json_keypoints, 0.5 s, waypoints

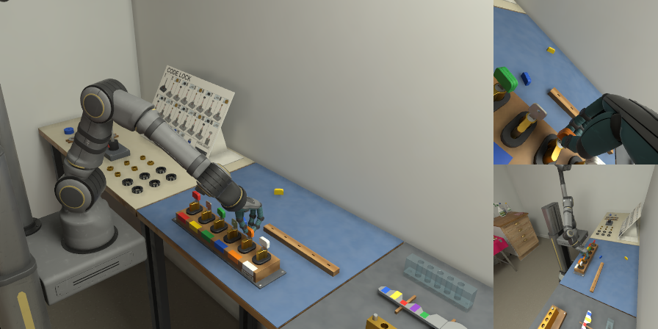R 349 -324 94, 2 0 -100, 100 -6 2, 3, tips 13 31 104, 17 46 106, 4 46 105. Base. Camera -335 -1098 823, 58 67 -47, 75 -66 1
{"arm": {"points": [346.9, -323.4, 213.8, 338.0, -322.9, 93.5, 360.9, -324.2, 94.0], "thumb": [13.0, 30.6, 104.1], "index": [17.5, 45.6, 105.9], "middle": [3.8, 46.5, 104.5]}, "base": [0.0, 0.0, 0.000]}

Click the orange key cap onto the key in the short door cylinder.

{"arm": {"points": [347.4, -324.2, 213.7, 338.1, -323.4, 93.5, 360.8, -324.7, 93.9], "thumb": [13.2, 29.4, 104.2], "index": [17.5, 46.8, 106.1], "middle": [4.2, 47.6, 104.6]}, "base": [-0.1, 0.0, 0.000]}
